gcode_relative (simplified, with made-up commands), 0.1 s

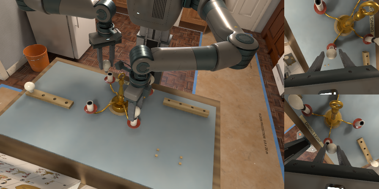R 461 -106 172, 1 -1 -100, 75 -66 2, 42. L 649 105 142, 0 0 -100, -99 12 0, 62. Base. Camera 1111 212 757, -67 -13 -73, -30 95 10

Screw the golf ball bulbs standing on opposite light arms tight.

T1 G91 G1 X-2.5 Y4.2 Z-2.0 A0.4 B-0.2 C1.4 S34.8
